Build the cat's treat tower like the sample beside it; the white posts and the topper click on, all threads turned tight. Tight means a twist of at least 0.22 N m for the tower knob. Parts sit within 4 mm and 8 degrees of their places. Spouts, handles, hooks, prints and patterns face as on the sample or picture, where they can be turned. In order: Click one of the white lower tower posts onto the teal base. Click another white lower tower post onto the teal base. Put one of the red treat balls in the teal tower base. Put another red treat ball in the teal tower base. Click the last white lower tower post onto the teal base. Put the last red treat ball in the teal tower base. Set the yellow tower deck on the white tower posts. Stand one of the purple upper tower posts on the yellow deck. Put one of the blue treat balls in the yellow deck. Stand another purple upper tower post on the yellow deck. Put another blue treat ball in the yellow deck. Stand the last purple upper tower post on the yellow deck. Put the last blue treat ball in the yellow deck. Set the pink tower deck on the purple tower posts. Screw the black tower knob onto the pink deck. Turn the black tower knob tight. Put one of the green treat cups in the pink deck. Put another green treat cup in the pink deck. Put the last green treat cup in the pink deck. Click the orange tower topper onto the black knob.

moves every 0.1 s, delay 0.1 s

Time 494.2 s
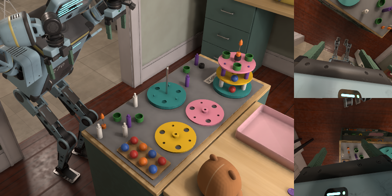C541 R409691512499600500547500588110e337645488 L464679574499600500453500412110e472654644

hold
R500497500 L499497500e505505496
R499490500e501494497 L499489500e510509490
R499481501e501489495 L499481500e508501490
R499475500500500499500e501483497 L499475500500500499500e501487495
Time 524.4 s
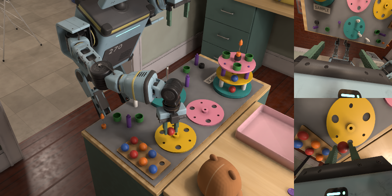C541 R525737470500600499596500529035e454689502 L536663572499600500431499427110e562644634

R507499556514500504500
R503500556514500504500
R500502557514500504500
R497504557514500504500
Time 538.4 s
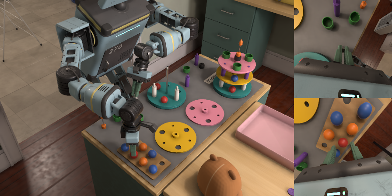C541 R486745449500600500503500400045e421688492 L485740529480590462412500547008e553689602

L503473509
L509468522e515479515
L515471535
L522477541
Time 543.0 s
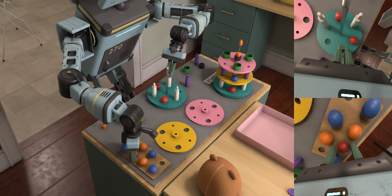C541 R486753450500600500503500400045e422691492 L528735563478589460412500547008e582691649

hold
hold
L500501500
R500498500 L501500501501499499500
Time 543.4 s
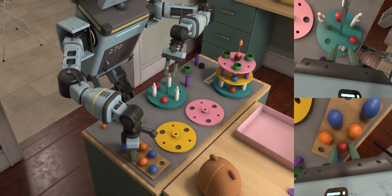C541 R486753450500600500503500400035e422691492 L528735563478589461412499547032e582690649

R501485502 L506491507502497499500
R503470505500501501500 L511482516503494498500
R507460514500502502500 L520481527505490497500
R512457523500502503500 L527486536508486497500e503483530
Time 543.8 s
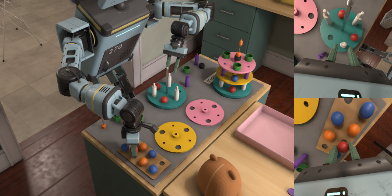C541 R487745451499600500502500400035e421689492 L531730568483591463409500542032e582688651

R515459530500502504500 L531491539509485498500e502487534
R518463534500503504500 L531494540509485498500e501491536
R520467537501503503500 L531497540509485498500e500495537
R521470539501502503500e515482505 L532499541509485498500e497496535
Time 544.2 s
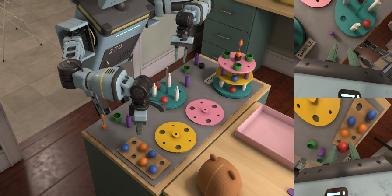C541 R493728464494600500498500400035e425681493 L544726585493596472402499520032e583682666

R521473541500502503500e517482506 L532501541509485498500e496498535
R522475542500503503500e521485507 L531502541509485499500
R522479543501503503500e523487508 L531505541510485500500
R523479544501502503500e523482511 L531507540510485500500
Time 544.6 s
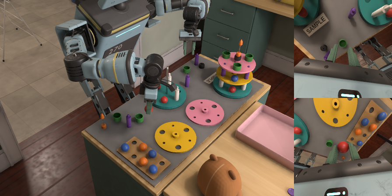C541 R502716482489599500494500400035e432674495 L558726603500599484400499498032e582682682

R524482545501502503500e525478514 L529511538509485500500
R524486546501503503500e528479516 L526515535508486501500
R524488546500503503500e528480518 L519517526507489501500
R524491546500502503500e529485519 L511518516505492501500
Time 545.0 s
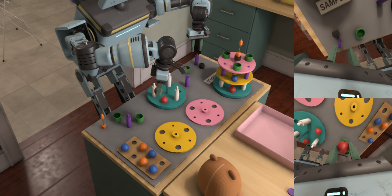C541 R513709502485599501490500400035e443665501 L570732619501600497403500476032e578684695

R525494547501502503500e531490520 L505512506503496500500
R524499547501503503500
R524503547501503503500 L500500500500500500500
R524509547501503503500
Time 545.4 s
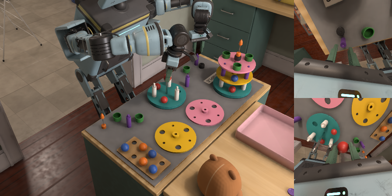C541 R524707524480598503486500401035e459661512 L571736621500600500404500471032e578686697

R524515546501502503500
R522522542501502503500
R519530537501502503500
R517537533501503502500
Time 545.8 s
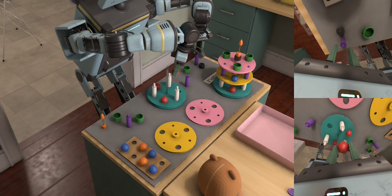C541 R533715541475597504483500401035e470663520 L571736621500600500404500471032e578686698

R513544527500503502500
R510548520500503503500
R506550512501502503500
R503549507501502502500
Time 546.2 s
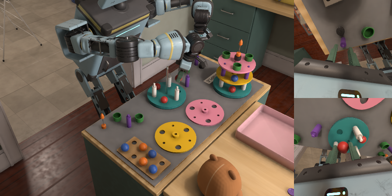C541 R538734552471596506479500402035e479674526 L571736621500600500404500472032e578686698

R501542503
R500531501500501501500e504514503
R500516500
R501505500
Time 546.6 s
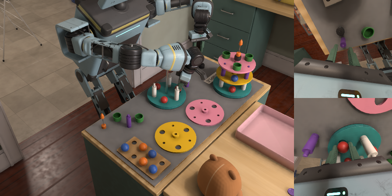C541 R538750553469595507477500403035e482683528 L571736621500600500404500472032e578686697

R500500500500500499497
hold
hold
hold
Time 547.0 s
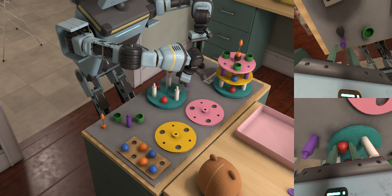C541 R538750553470595507477500403035e482684528 L571736621500600500404500472032e578686698

hold
R500500500500500500510
hold
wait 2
R502494499
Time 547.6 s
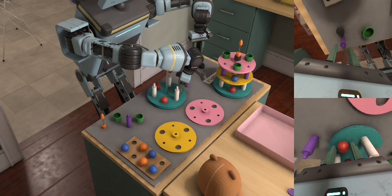C541 R538750553470595507477500403045e482684528 L571736621500600500404500472032e578686698

R506484498500500499500
R514478489499501496505
R522480476498502492500
R526485464497503489500
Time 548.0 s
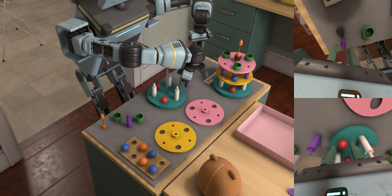C541 R541745551472596506477500403046e482681529 L571736621500600500404500472032e578686698

R527490457497503487500 L500500499
R524494454497502487500
R520496453496502488500
R514498452495503488500
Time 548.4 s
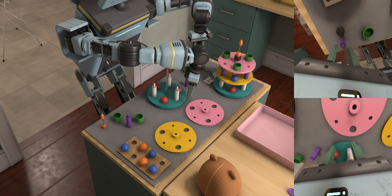C541 R552740534490599503473501404050e481680527 L571736621500600500404500472032e578686697

R507499450496503487500
R498501449496503487500
R489501451496503487500
R482502455495503487500
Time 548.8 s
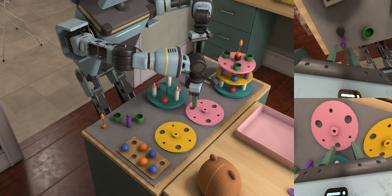C541 R556740513508600497469500405050e474680519 L571736621500600500404500472032e578686697

R475503458495503488500
R470506462495502488500e451496467
R467507465496502488500e447496471
R465508468496503488500
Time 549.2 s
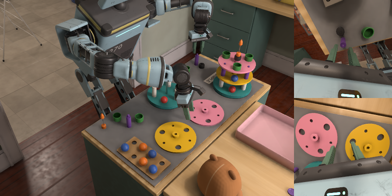C541 R546741494526596490465499406050e455678504 L571736621500600500404500472032e578686697

R465509470495503488500
R471512475496502490500
R482514481497501492500
R492512489498501495500
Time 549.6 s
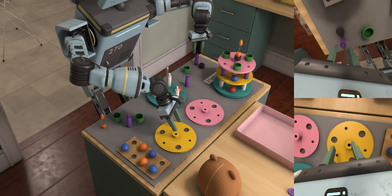C541 R532745481542589483461500408050e433680495 L571735621500600500404500472032e578686697

R498506496
hold
hold
R503505499
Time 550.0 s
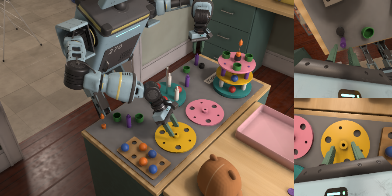C541 R529748479546587481461500408050e429682494 L571736621500600500404500471032e578686697

R505509497
R506511497
R506510498
R504508498
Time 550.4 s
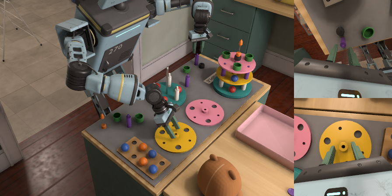C541 R531751478546587481461500408050e432684494 L571736621500600500404500472032e578686697

R503505499
R502502499
hold
hold
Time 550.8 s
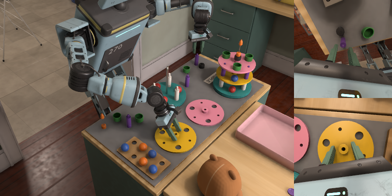C541 R533754477546587481461500408050e433685494 L571736621500600500404500472032e578686697

R500500500500500500460
R500500500500500500460
R500500500500500500460
R500500500500500500469
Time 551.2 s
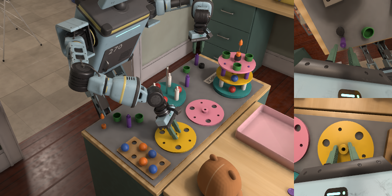C541 R533754477546587481461500408030e433685494 L571736621500600500404500472032e578686697

R500498500
R499485501500501500500
R499470503500503500500
R499457508500504500500e498475502
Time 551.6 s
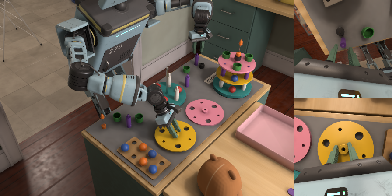C541 R532748478545587480459500409029e432682494 L571736621500600500404500472032e578686697

R499452514500505500500
R498451520500505500500
R497455525500505500500
R497457530500505500500
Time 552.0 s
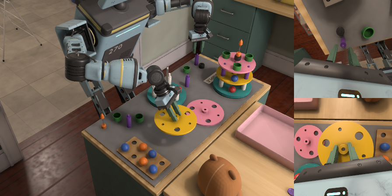C541 R532730484544587477453500412029e431674495 L571736621500600500404500472032e578686697

R497460534500505500500
R497464538500505501500e503474509
R496466540500505500500e505473511
R496470542500505500500
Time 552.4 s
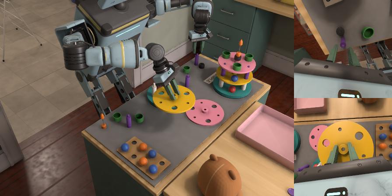C541 R530713499542587473446500416029e431663498 L571736621500600500404500472032e578686697

R495473544500505500500
R496476547500505500500
R496479548500505500500
R495484549500505500500e515477518
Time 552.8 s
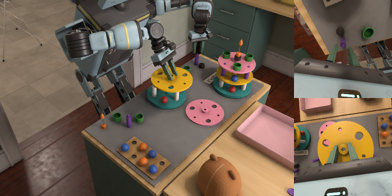C541 R528702518540587469440499420029e435653503 L571736621500600500404500472032e578686697

R495488550500505500500e517478520
R495497550501505501500
R495506547501504501500e525498513
R497514533500504500500e522506507
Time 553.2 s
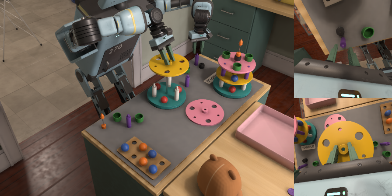C541 R526699540536587467434499425029e442645512 L571736621500600500404500472032e578686697

R498519517
R499514506500501500500
hold
hold
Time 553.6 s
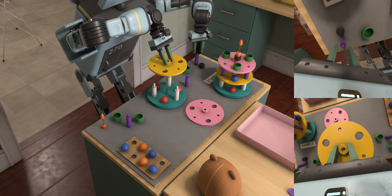C541 R525705547536587465431499427029e449647514 L571736621500600500404500472032e578686697

hold
R500502499
R500505499
R500508500500500499500
R500508500
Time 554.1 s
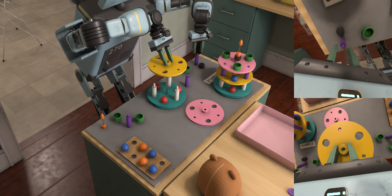C541 R525706546536587465431499427029e449647513 L571736621500600500404500472032e578686697

R500508500
R500508500
R500505500
hold
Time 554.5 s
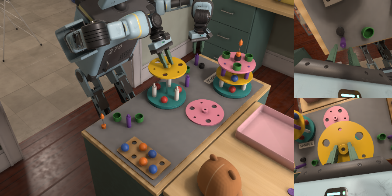C541 R525710547536586465431500427029e450649513 L571736621500600500404500472032e578686697

hold
R500511500
R500522500
R500528500
